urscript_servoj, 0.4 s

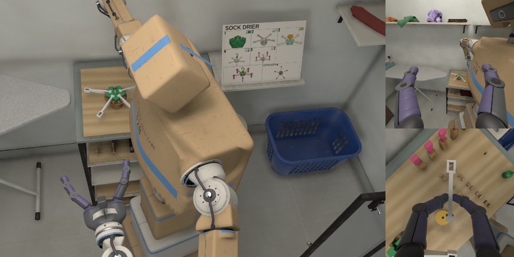R joints 1 90 -108 117 -6 -39 -24, -156 -523 142, -37 -20 -91, -49 87 0, 2, tips 0 -9 145, 0 10 146. L joints 61 67 -33 127 -28 45 -169, 275 126 671, -12 -99 -7, -99 12 6, 126, tips 0 75 146, 0 -74 147. Torso joints 727. Base. Camera 343 622 1567, -31 -48 -82, -90 42 9
servoj([0.0205, 1.5731, -1.8907, 2.0437, -0.1106, -0.6739, -0.4171]) # right
rq_move(250) # right
set_thumb([0.000, -0.009, 0.145]) # right
set_index([0.000, 0.010, 0.146]) # right
servoj([1.0724, 1.1686, -0.5777, 2.2147, -0.4903, 0.7824, -2.9437]) # left
rq_move(0) # left
set_thumb([0.000, 0.075, 0.146]) # left
set_index([0.000, -0.074, 0.147]) # left
set_torso([0.727])
set_base([0.000, 0.000, 0.0000])

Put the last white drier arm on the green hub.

servoj([0.1049, 1.6517, -1.7707, 2.0928, -0.2738, -0.7465, -0.6631]) # right
rq_move(255) # right
set_thumb([0.000, -0.004, 0.142]) # right
set_index([0.000, 0.001, 0.142]) # right
servoj([1.0723, 1.1692, -0.5770, 2.2157, -0.4899, 0.7826, -2.9428]) # left
